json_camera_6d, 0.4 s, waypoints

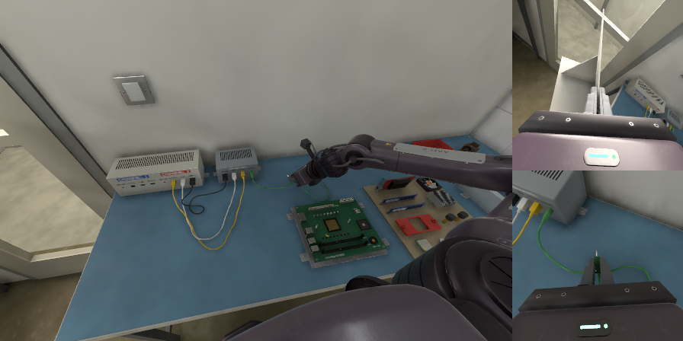R 139 26 724, -37 23 90, 77 -47 43, 9. L -678 132 177, -30 -8 95, 72 -67 18, 3. Base. Head -25 46. Camera 598, 0 -69 -72
{"right": {"position": [0.139, 0.026, 0.724], "rotation": [-0.525, -0.851, 0.001, 0.767, -0.473, 0.434], "gripper": 0.009}, "left": {"position": [-0.678, 0.132, 0.177], "rotation": [-0.625, -0.737, -0.258, 0.719, -0.672, 0.176], "gripper": 0.003}, "base": [0.000, 0.000, 0.000], "head": [-0.435, 0.802]}

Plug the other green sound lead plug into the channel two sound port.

{"right": {"position": [0.008, -0.024, 0.704], "rotation": [-0.568, -0.773, -0.281, 0.742, -0.629, 0.232], "gripper": 0.000}, "left": {"position": [-0.679, 0.131, 0.177], "rotation": [-0.626, -0.735, -0.260, 0.719, -0.673, 0.173], "gripper": 0.000}, "base": [0.000, 0.000, 0.000], "head": [-0.435, 0.802]}
